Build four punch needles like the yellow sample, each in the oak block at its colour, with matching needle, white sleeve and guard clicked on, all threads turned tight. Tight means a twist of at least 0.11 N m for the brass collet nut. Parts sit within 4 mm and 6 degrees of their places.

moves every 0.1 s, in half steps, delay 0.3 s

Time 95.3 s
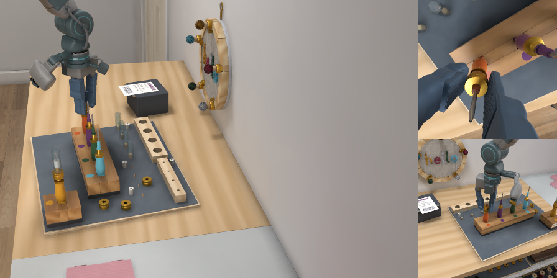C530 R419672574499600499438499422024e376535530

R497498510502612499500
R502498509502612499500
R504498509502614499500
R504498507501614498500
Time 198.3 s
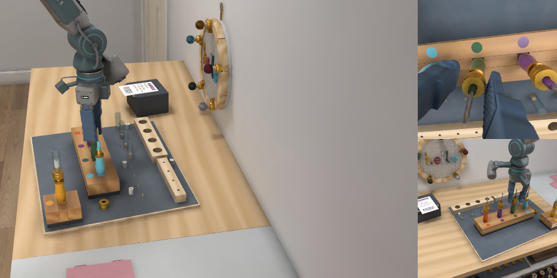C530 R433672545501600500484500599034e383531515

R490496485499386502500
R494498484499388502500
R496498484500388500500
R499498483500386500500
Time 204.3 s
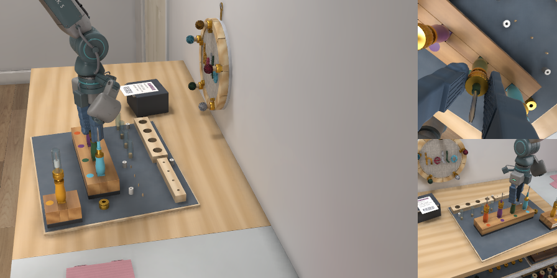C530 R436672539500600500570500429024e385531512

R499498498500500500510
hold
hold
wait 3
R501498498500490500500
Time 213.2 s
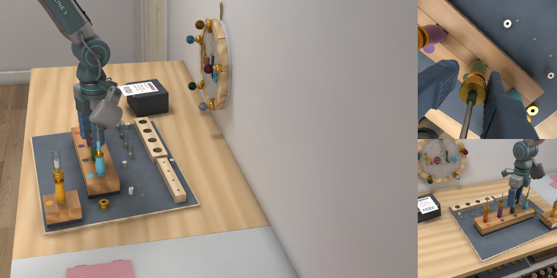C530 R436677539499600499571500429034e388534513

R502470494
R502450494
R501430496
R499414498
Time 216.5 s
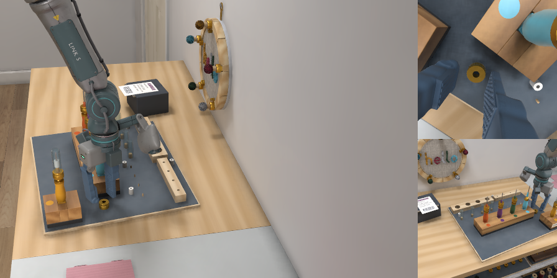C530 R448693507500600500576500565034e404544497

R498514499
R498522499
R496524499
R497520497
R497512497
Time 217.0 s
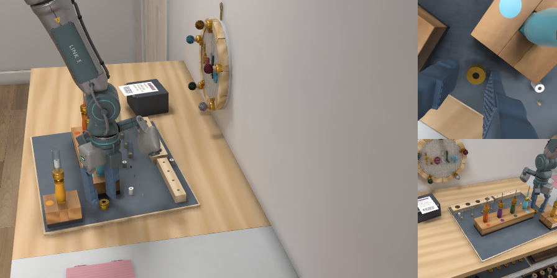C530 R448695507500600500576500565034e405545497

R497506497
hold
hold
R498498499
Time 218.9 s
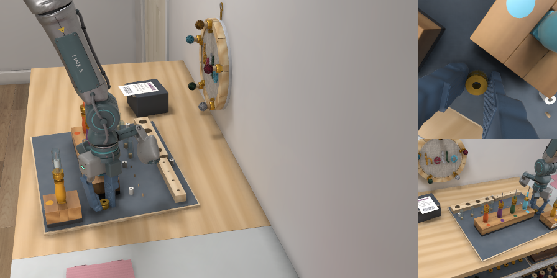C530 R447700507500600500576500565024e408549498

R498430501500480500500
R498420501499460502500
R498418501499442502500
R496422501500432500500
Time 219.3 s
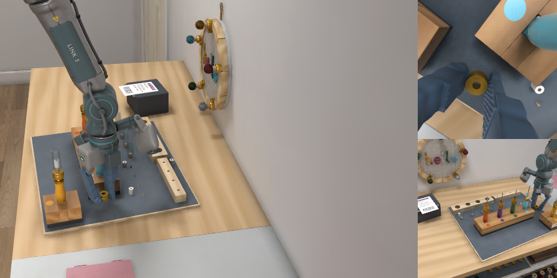C530 R447690507501600500571499571024e402541497

R496428501500424500500
R495434503500420500500
R496436505499418502500
R494438505498416501500
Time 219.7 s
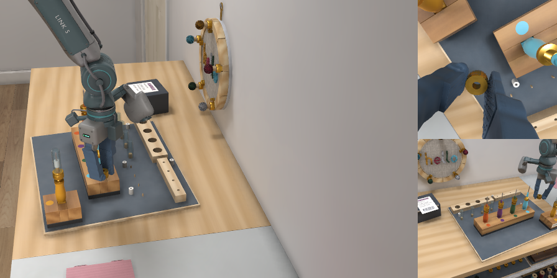C530 R447673507501600500529500596024e392531495

R494438507500414500500
R493440508500414500500
R493440510500416500500
R490440512500416500500
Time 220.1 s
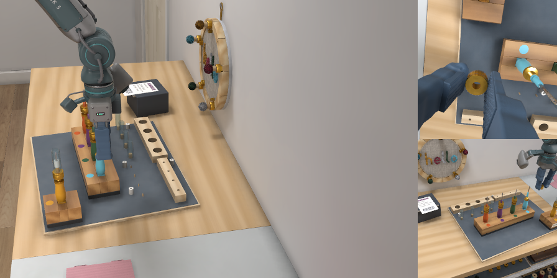C530 R446662508500600500474500597024e385526494

R487442517499418502500
R483448524499426502500
R478460531500434500500
R474476540500442500500
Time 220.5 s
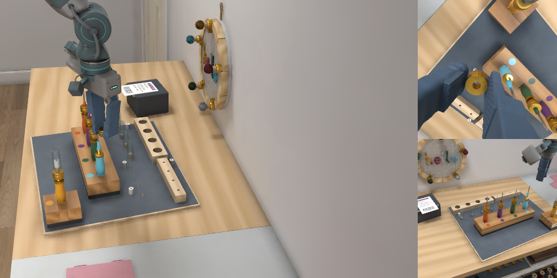C530 R444649511500600501422500562024e377520492

R472496540500450500500
R475516536500460500500
R482530526500472500500
R490536514500482500500
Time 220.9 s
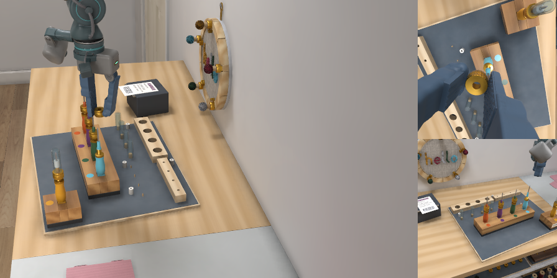C530 R439643520500600500401500515024e370517495

R494532505502490501500
R496522499502496501500
R499510498
hold
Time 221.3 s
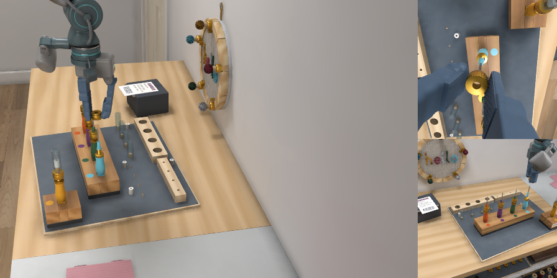C530 R437649524500600500400500500024e372519497

hold
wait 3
R499502498
R499508498502500501500
R499520498
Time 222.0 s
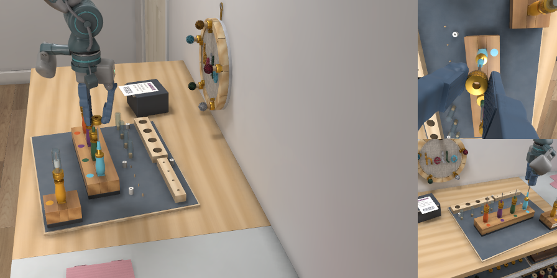C530 R437652524500600501400500499024e374520498

R499528498
R496536499
R496540499
R498538499
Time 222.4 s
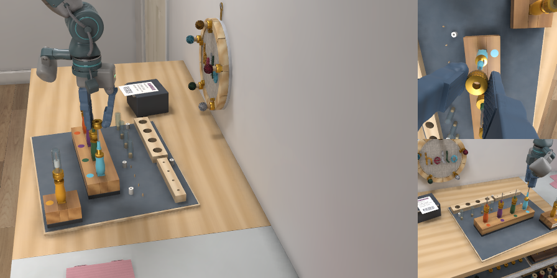C530 R437656524499600501400499499024e377522499

R499532498
R499524498
R497520497
R498518499
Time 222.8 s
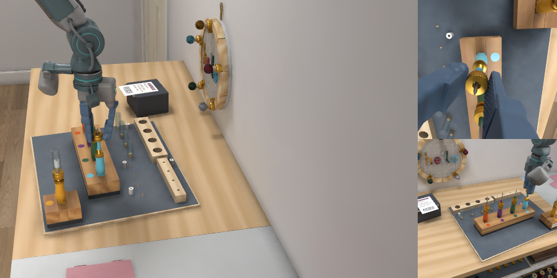C530 R437664524499600501400499499024e381525501

R498516499
R498512499
R498508499
hold
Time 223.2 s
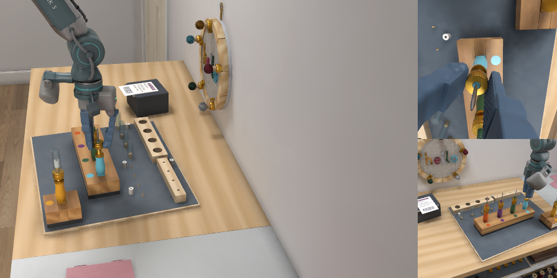C530 R437669524499600501400499499024e384527502

hold
hold
R500500500501518498500
R499500502501542498500
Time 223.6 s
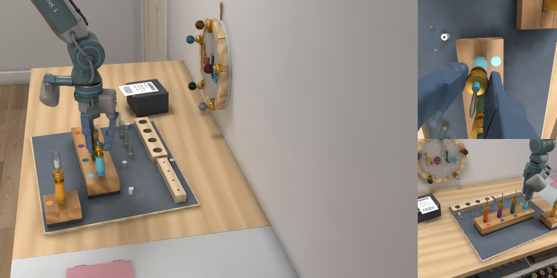C530 R437670524499600501400499499024e385528503

R500500506500572500500
R502500507500598500500
R504500507500610500500
R507500506498614499500
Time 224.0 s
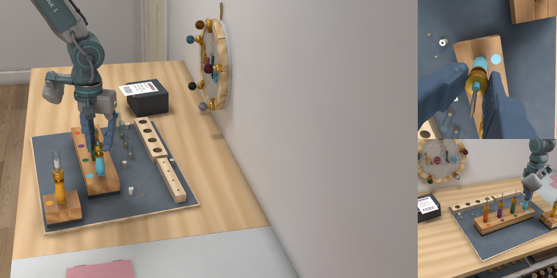C530 R437670525500600501404499528024e385528503

R507500504498614499500
R508500502501614498500
R508500500501614498500
R509500498500614500500
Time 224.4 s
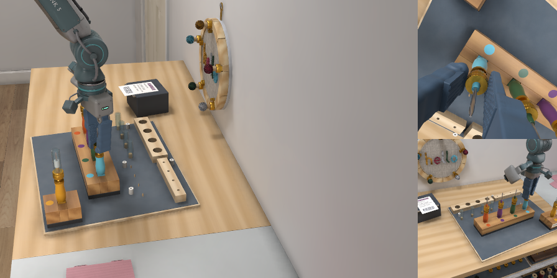C530 R439670527499600500456500590024e386529504

R510500495500614500500
R509500492500616500500
R507500492500616500500
R505500489500614500500
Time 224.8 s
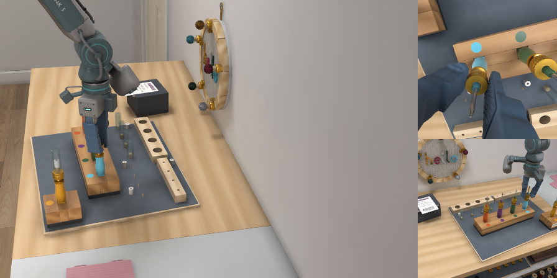C530 R441671527500600500528500596024e387530505

R501500488500614500500
R500500487500616500500
R498500487500614500500
R496500486500614500500
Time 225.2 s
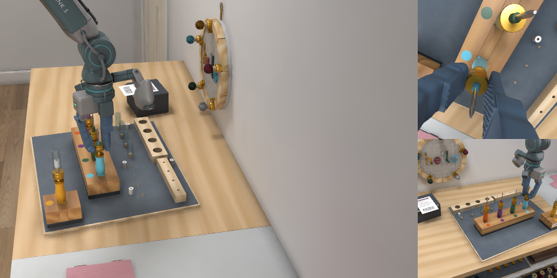C530 R443671525500600500595500532024e388530503

R493500488500612500500
R493500490499604502500
R492500493499580502500
R493500496500552500500
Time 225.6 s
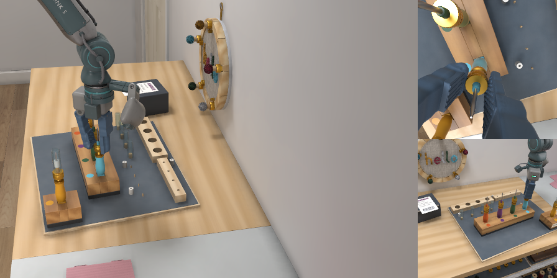C530 R443671523500600500592500460024e388530502

R495500496500526500500
hold
hold
R496500499500500500510
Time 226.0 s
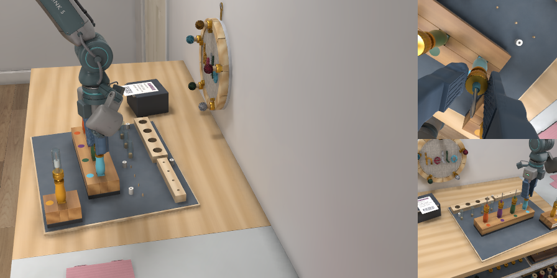C530 R442671521500600499559499420024e388530502

R496500499500500500509
hold
hold
R499498498500498500500
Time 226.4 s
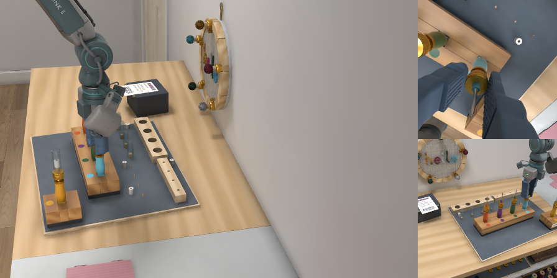C530 R442670522500600500559500419034e388530502

R503498497500482500500
R507498496500460500500
R508498502500428500500
R506500508500404500500
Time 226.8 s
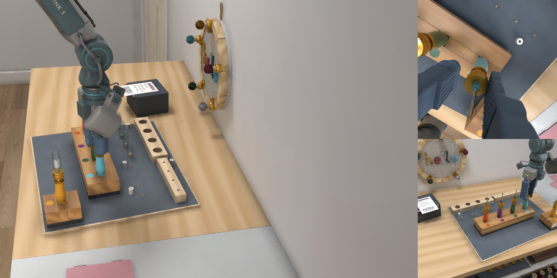C530 R442671521500600499561500421033e388530502

R502500513500392500500
R500500513500388500500
R498500514500386500500
R496500513500386500500
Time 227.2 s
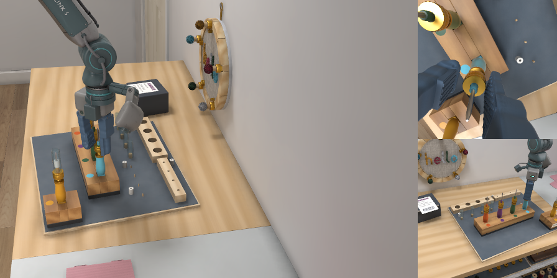C530 R444671523500600499597500477033e389531503

R492498512500386500500
R488496511502388501500
R485496508502388501500
R484498506500386500500
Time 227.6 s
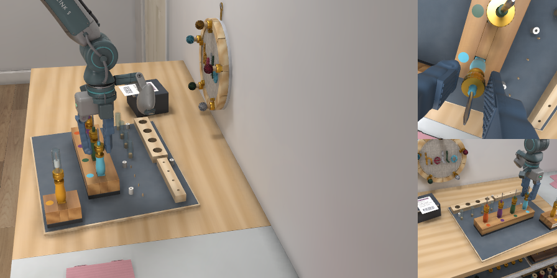C530 R443672526500600499587501549033e389532504

R483498501500386500500
R484498499500388500500
R485498496502388501500
R483498493500386500500
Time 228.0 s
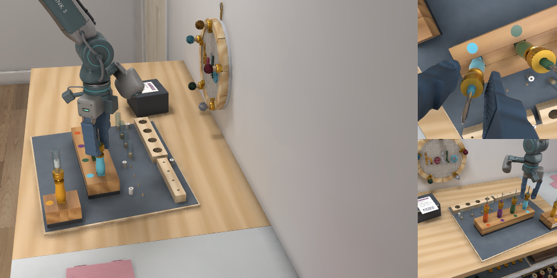C530 R440672528500600499510501600033e387531506

R486496490500386500500
R487496488499388502500
R490498485499388502500
R492498483500386500500
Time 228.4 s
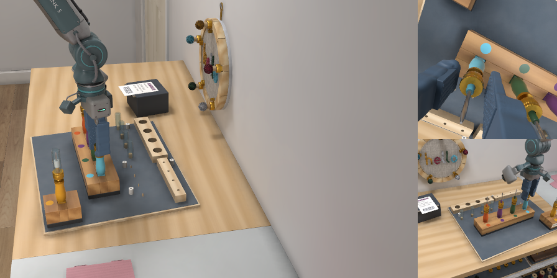C530 R437672527501600500440501580033e386530505

R497498482500386500500
R499498483500388500500
R503498484498388499500
R506498485498386499500
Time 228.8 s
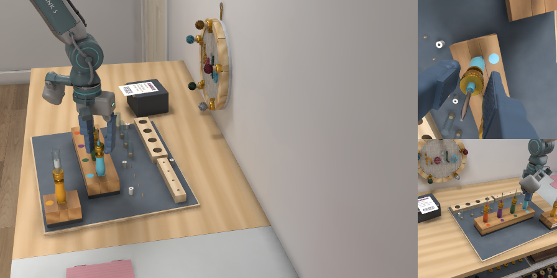C530 R436672524500600500400500497033e386528503

R508496488500386500500
R510498488500388500500
R513498491498390499500
R512498495498398499500
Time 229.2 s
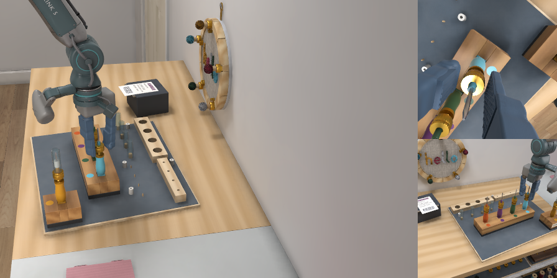C530 R437672521500600501436500423033e386529502

R508498500500422500500
R503498503500450500500
R501496502501476498500
R499496502501492498500
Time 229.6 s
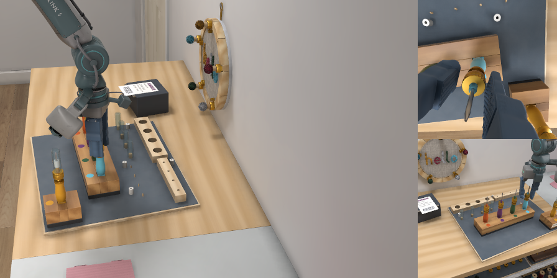C530 R440672520499600500503500400033e388530501

hold
hold
R499498498500502500467
hold
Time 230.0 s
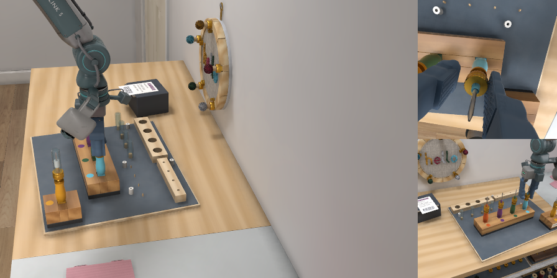C530 R440672521500600500515500401033e388530501

hold
hold
hold
hold
R498498499500502500500
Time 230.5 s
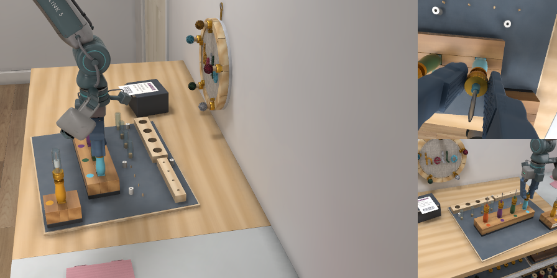C530 R440672521499600500514500401024e388530501

R496498499500518500500
R494498500500540500500
R489498501500572500500
R487498502500598500500
R488498505501608498500
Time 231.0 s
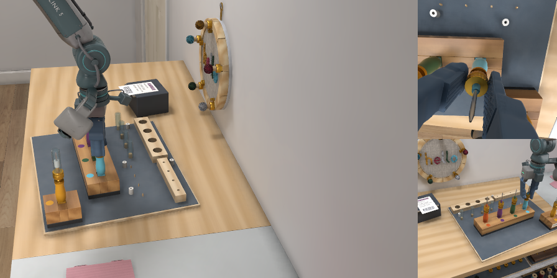C530 R440672521499600500499500400024e388530502

R490498507502612501500
R491498508502614501500
R493498508502614501500
R495498511502612499500
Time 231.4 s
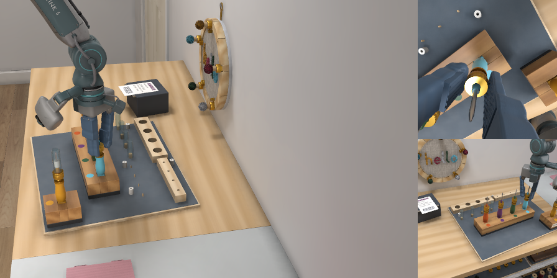C530 R438672522500600499429499429024e387529502

R497498510501612498500
R499498510501614498500
R502498509502614501500
R504498507502612499500
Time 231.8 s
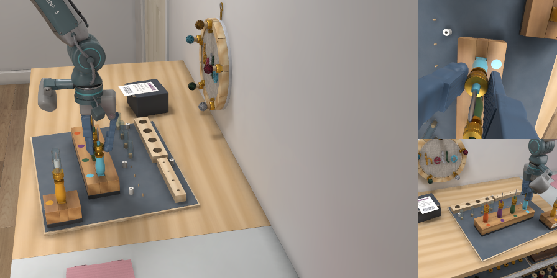C530 R437672524500600500400500495024e386529503

R507498506501612498500
R507498504501614498500
R510498503501614498500
R508498500500614500500
